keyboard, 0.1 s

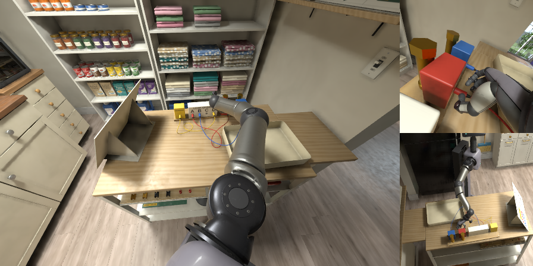R 179 569 670, 0 89 46, 100 0 0, 12, tips 14 22 90, 15 57 92, 5 37 63, -8 34 56. Base. Head -58 49. Camera 1472, 0 75 66, 100 0 0

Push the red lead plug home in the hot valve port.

> f4
